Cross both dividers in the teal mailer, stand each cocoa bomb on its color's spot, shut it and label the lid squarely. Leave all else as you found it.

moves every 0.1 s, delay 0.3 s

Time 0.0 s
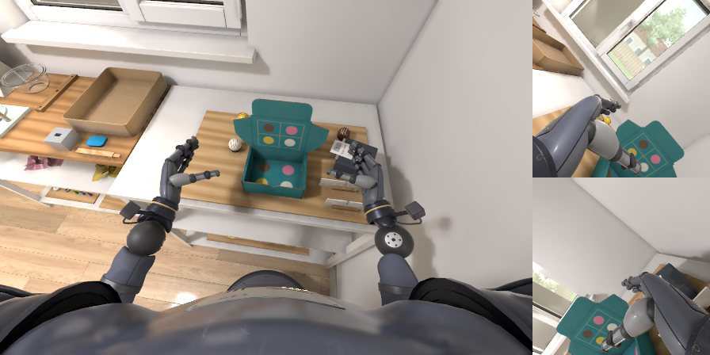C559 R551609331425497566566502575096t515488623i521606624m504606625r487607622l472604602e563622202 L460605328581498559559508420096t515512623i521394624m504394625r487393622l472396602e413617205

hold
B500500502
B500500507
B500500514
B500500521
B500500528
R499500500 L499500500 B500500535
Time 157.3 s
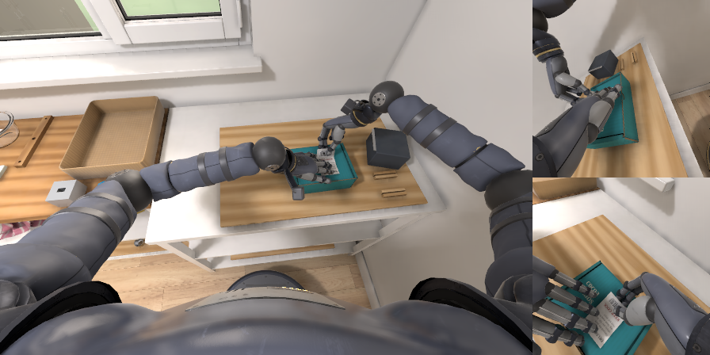C559 R549632355487590457449531580000t515542624i524559625m506552625r490541560l478540555e613581291 L527637327500600500411500455030t556396575i527356597m505347602r483358602l460378586e427599300

L500510500
L498509499
L498509498m500499500r500497496
L497511498r499498496
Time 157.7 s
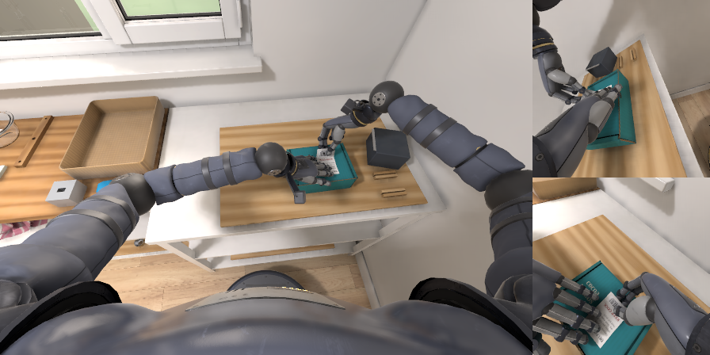C559 R549632355487590457449531580000t515542624i524559625m506552625r490541560l478540555e613581291 L528642327500600500411500454030t556396575i527356597m505347602r483358602l460378586e428600299

L497511499r499498497
L498509499
Lr500503502
Lm500504505r500503502
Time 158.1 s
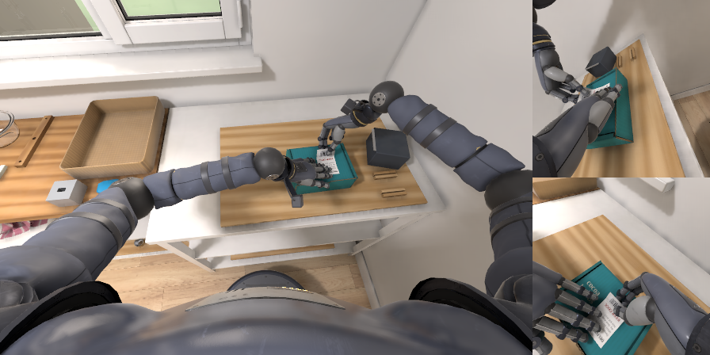C559 R549632355487590457449531580000t515542624i524559625m506552625r490541560l478540555e613581291 L527644327502600502411503454032t556396575i527356597m504343598r482355597l460378586e427602298

Lr500501499
Rt500504499i499499500m500498499 L498507500m500505506r500500498
Rt500501500i500499500m500499500 Lm500505506r500500497
Rt500499500i500501500m500501500 Lm500506507r500500497
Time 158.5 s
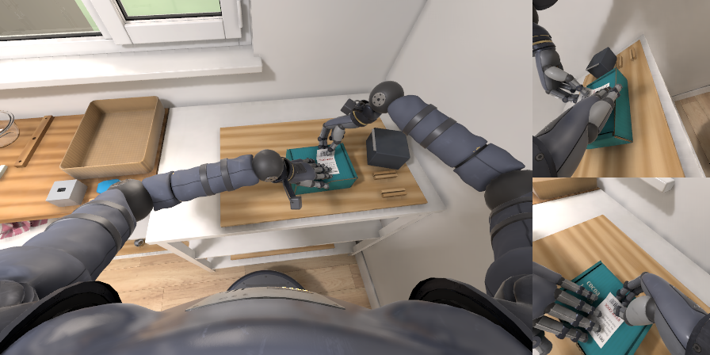C559 R549632355487590457449531580000t515542624i524559625m506552625r490541560l478540555e613581291 L527645327503600503411504454032t556396575i527356597m504343598r482355597l460378586e426603297

Rt500498500i500502500m500502500 Lm500507508r500500497
Rt500497500i500504500m500504500 Li500501500m500508510r499500497
Rt500495500i500505500m500505500 Lm500509510r500502502
Rt500492500i500505500m500511500r500500502l500500502 Lm500510511r500501504
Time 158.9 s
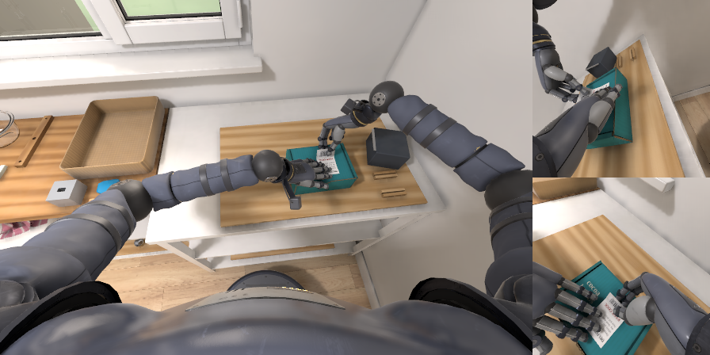C559 R549632355487590457449531580000t515541625i524560625m506552625r490541560l478540555e613581291 L527645327503600503411504454032t556396575i527356596m504343597r482354594l460378586e426603297

Ri500502500m500512500 Li500501501m501512513r500501504
Ri500499500m500511501l500500503 Li500499500m501511512
Rr500500502 Li500500501m501512512r500501502
Rt500499500m500499501 Lm501512513r500501502
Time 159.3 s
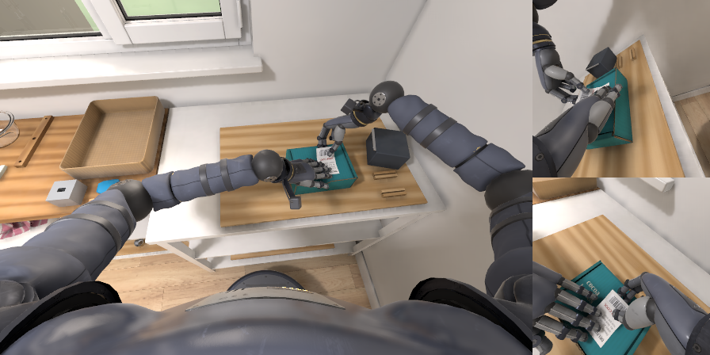C559 R549632355487590457449531580013t515534625i524566625m506558624r490541561l478540556e613581291 L527645327503600503411504454031t556396575i527356596m504343598r482354595l460378586e426603297

Ri500499500m500496500r500500502l500500501
Rr500500502 Lr500502503
Lm501513513
Rr500499502l501499501 Lm501514514r500503503
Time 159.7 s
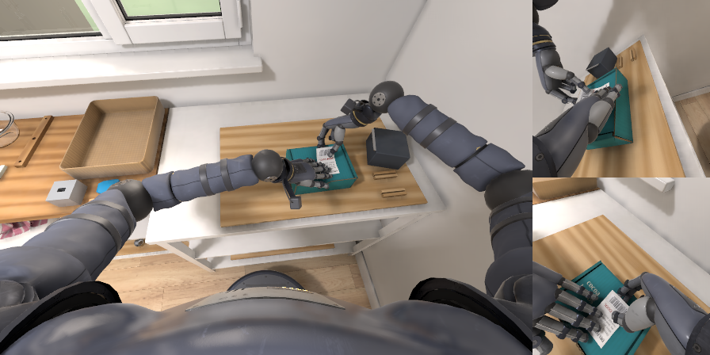C559 R549632355487590457449531580018t515532625i524564625m506565626r490541564l478540558e613581291 L527645327503600503411504454031t556396575i527356597m504344598r482354596l460378586e426603297

Lr500504504
Lm501514514r500503503
R500500503i500500501 L497507499m501514514r500502502
R499500506 L497507499497500504500m501515515
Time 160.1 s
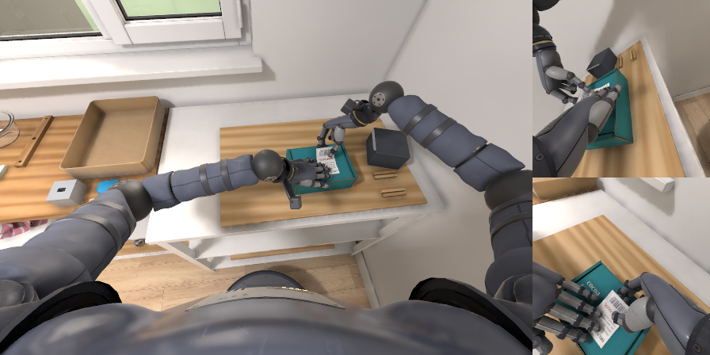C559 R549632355487590457449531580017t515531625i524564625m506563625r490540566l479540559e613581291 L528645327504600503411505454031t556396575i527356597m504345599r483355597l460378586e426603297

R499500507i500501500
R499499508 Lm501515515r499502502
R499499508i500500499
R499499506i500498500 Lm502516515
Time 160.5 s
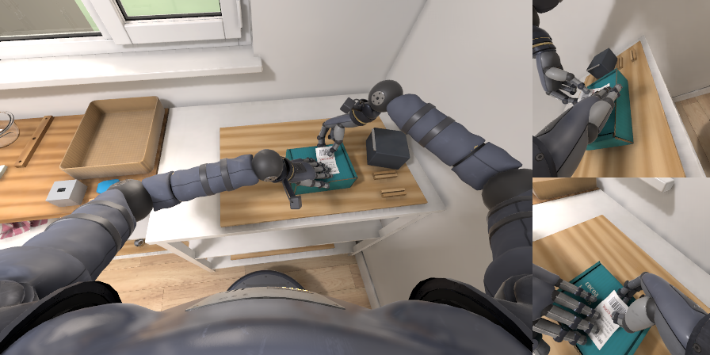C559 R549632357487589457449531580016t515531625i524563626m506563625r490540566l479539559e612581292 L528644327504600503411505455030t556396575i527356597m504346600r483355597l460378586e426603297

R500500504 Lr500501501
Lm502516515
hold
Lm502516515
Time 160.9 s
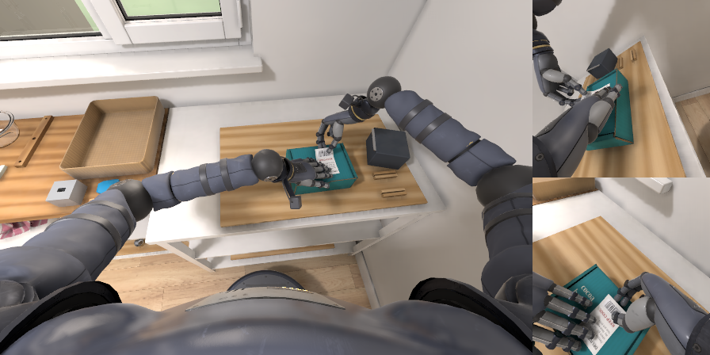C559 R549632359487590457449531580017t515531625i524563625m506563625r490540566l479539559e610581294 L528644327504600503411505455030t556396575i527356597m504346601r482356598l460378586e426603297

R499500502
R498498509
R498494518 Lm501517516
R498484526 Lr500500501
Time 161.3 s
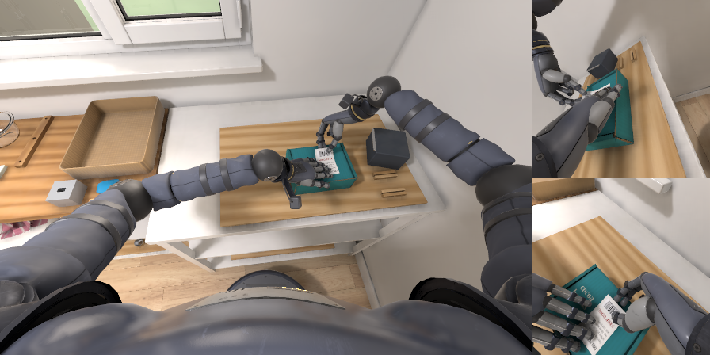C559 R548632360487590457449531580016t515531625i524562626m506563625r490540566l479539559e610581294 L528644327504600503411505455030t556396575i527356597m504346601r482356598l460378586e426603297

R500475529
R512470519 L498503499r500500501
R527470505 L500498499r500502502
R537474494 L501495499m501517515r500500499
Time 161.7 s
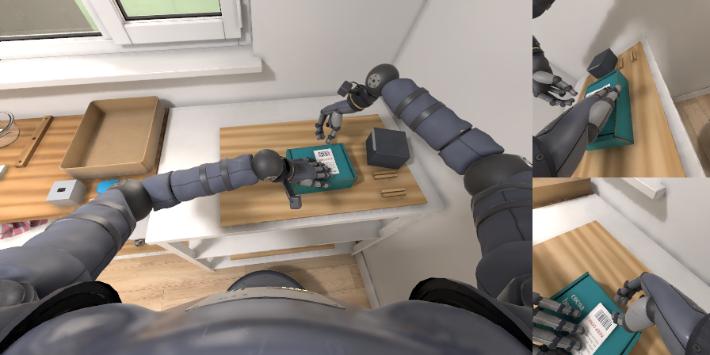C559 R548627368487589457449531580016t515531625i524562626m506563625r490540566l479539559e606580299 L528644327504600503411505455030t556396575i527356597m504346601r482355598l460378586e426603297

R541479487 L501495498r500501500
R542484486 L498504496m501514511r500497495
R541489487e522490482 L496512495m501512509e499500500
R534494491e517490485 L497507497m502511508
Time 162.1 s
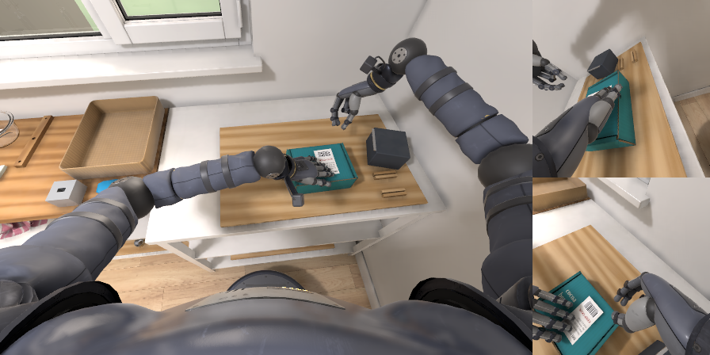C559 R559615369487590458449531581016t515531625i524562626m506563625r490540566l479539559e608574299 L528642327503600502411503454027t556396575i527356597m505353608r483359602l460378586e427602298

R526498495e510495490 L499499501m502510508
R515500498 L500498506m502509507
L498501510m502507506
L495509507m500504503
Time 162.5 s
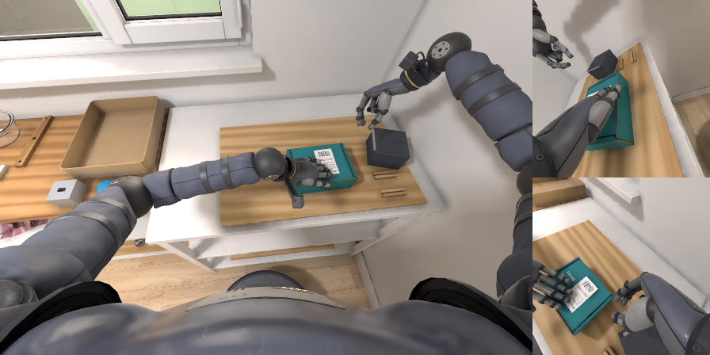C559 R576611365487590458449531581016t515531625i524562626m506563625r490540566l479539559e618570292 L528642327503600502411504454026t556396575i527356597m504353609r483358602l460378586e427602298

L494514504m498501502
L497508503m497501501
L500499506m497502502
L501497510m496502502
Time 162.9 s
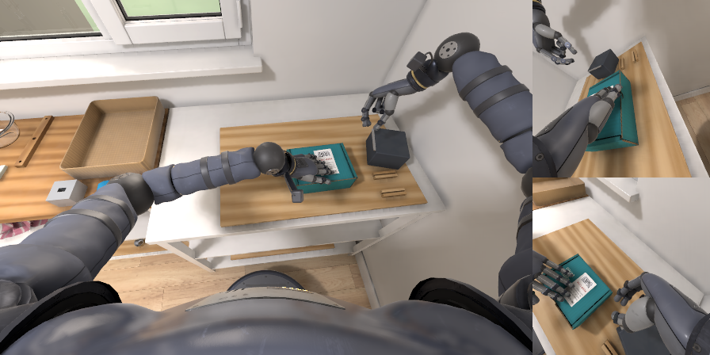C559 R578611364487590457449531580016t515531625i524562626m506563625r490540566l479539559e619570291 L528642329503600502411504455026t556396575i527356597m510354609r483358602l460378586e427600300

L498500513m495498499
L496507508m495498499
L495511503m494499499
L498504501
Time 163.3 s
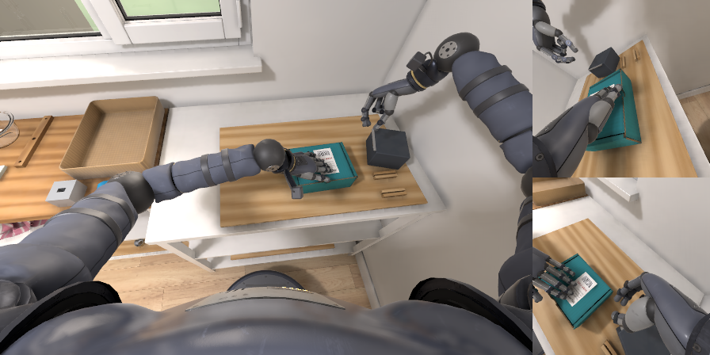C559 R578611364487589457449531580016t515531625i524562626m506563625r490540566l479539559e618570290 L527642331502600501411502455027t556396575i527356597m508352607r483358601l460378586e427600300

L501496504m495501501r499498497
L501494510
L499498513r500501500
L497506508m501499499
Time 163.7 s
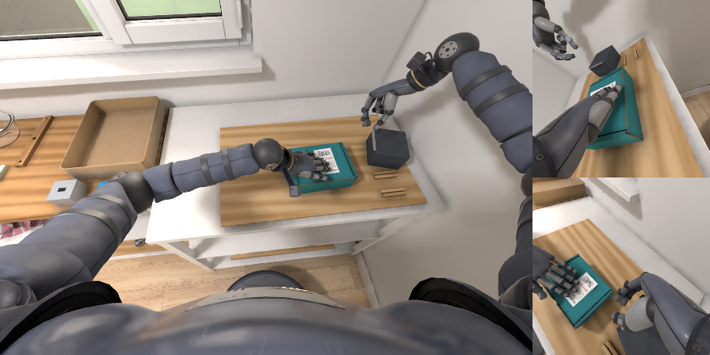C559 R578611364487590457449531580016t515531625i524562626m506563625r490540566l479539559e619570291 L527643333502600502411502455029t556396575i527356597m504347603r483357600l460378586e427600300

L496510502m503499499r500497496
L498504500m503499499
L501496503m502500500r499497495
L501494509r498497496
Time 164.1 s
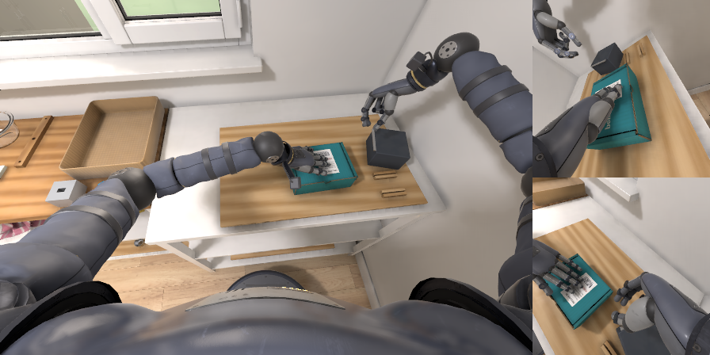C559 R578611364487589457449531580016t515531625i524562626m506563625r490540566l479539559e619570291 L526643337501600501411501455030t556396575i527356597m502347602r483359602l460378586e428598301

L499497513m501501501r499497496
L496505508m500501501r500501500
L496510502
L498503500r500499498
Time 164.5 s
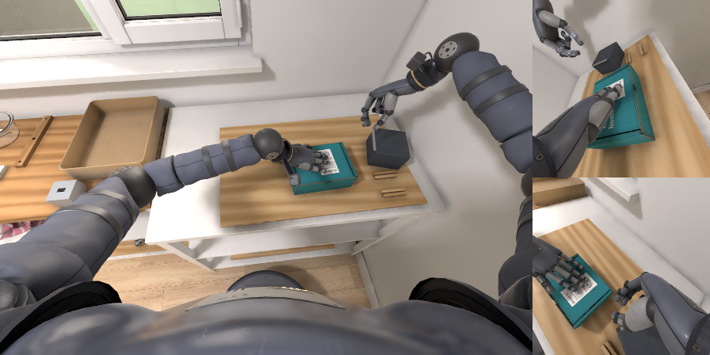C559 R578611364487589457449531580016t515531625i524562626m506563625r490540566l479539559e618570290 L526642339500600501411501455030t556396575i527356597m505346601r482357600l460378586e428597301

L500495503r500498497
L501494509m499502502
L500498512r499496495
L497506507r499497496
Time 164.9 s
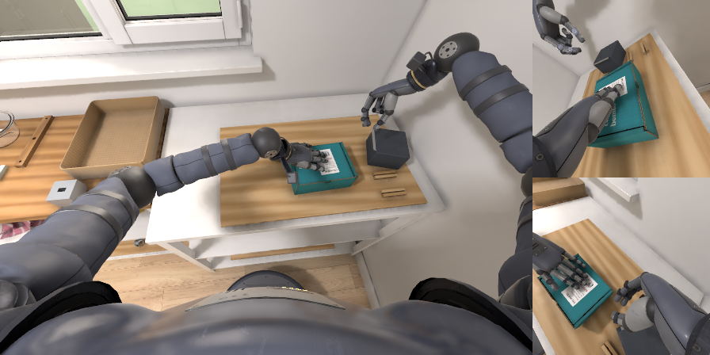C559 R578611364487590457449531580016t515531625i524562626m506563625r490540566l479539559e619570291 L526642341501600501411502455030t556396575i527356597m505346601r483358601l460378586e429598302

L495509501m500499499
L495496499r500498497
L493479500m500502502
L483467500r500497496e482484507
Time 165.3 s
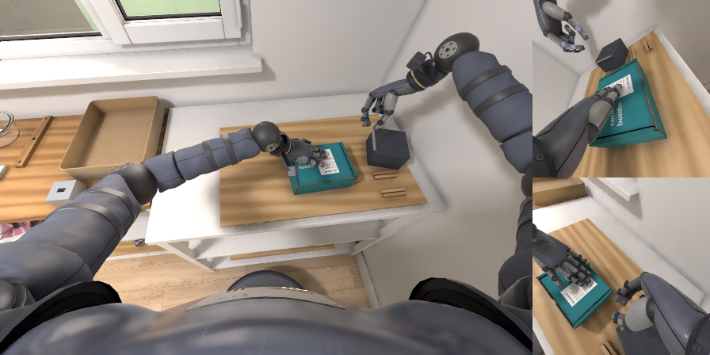C559 R578611364487589457449531580016t515531625i524562626m506563625r490540566l479539559e618570291 L525643344501600501411501455030t556396575i527356597m505346601r482357600l460378586e429596303

L471464496r500497496
L460465494
L457467493
L462473494
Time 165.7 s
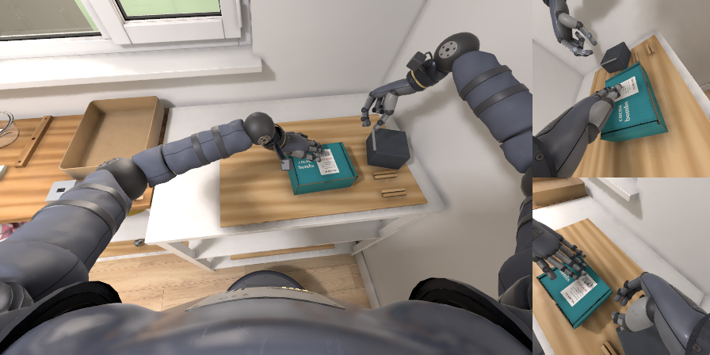C559 R578611364487589457449531580016t515531625i524562626m506563625r490540566l479539559e618570290 L519633344500600501411501454030t556396575i527356597m504347602r483358601l460378586e425593304

L472480496
L486490498
L496497499
hold
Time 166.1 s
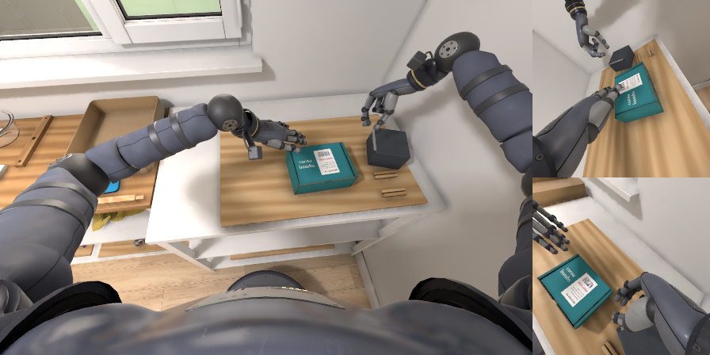C559 R578611364487590457449531580016t515531625i524562626m506563625r490540566l479539559e619570291 L503620341501600501411501454029t556396575i527356597m504347602r483358601l460378586e410586302

hold
hold
L500500500
hold
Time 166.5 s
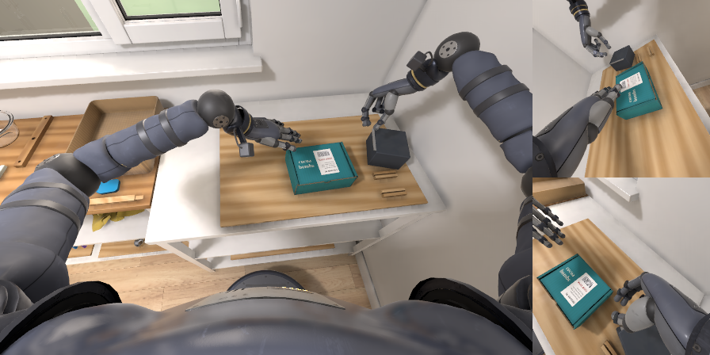C559 R578611364487589457449531580016t515531625i524562626m506563625r490540566l479539559e618570291 L501618341500600501411501454029t556396575i527356597m504347602r483358601l460378586e406585300

hold
hold
hold
hold
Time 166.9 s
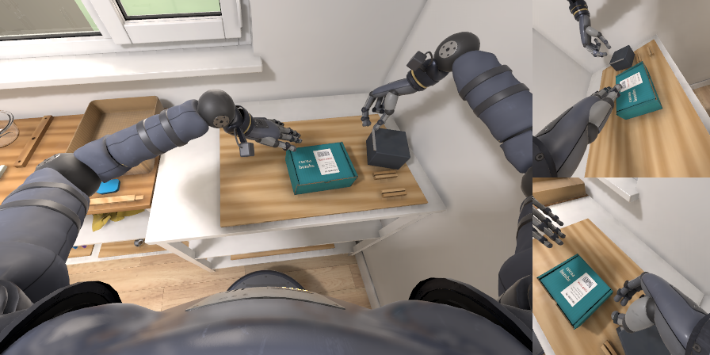C559 R578611364487589457449531580016t515531625i524562626m506563625r490540566l479539559e619570291 L501618341500600501411500454029t556396575i527356597m504347602r483358601l460378586e406585300

hold
hold
hold
hold
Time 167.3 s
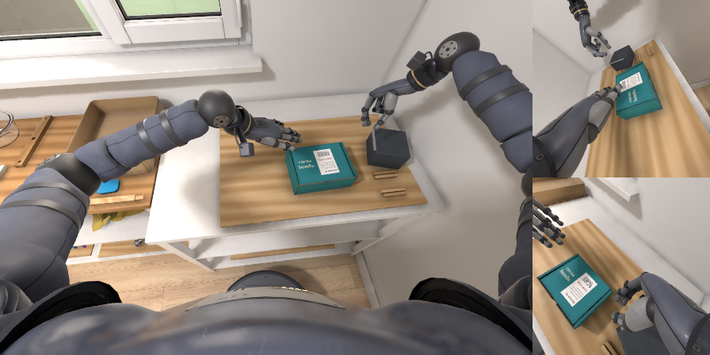C559 R578611364487589457449531580016t515531625i524562626m506563625r490540566l479539559e618570291 L501618341500600500411500454029t556396575i527356597m504347602r483358601l460378586e406585300

done
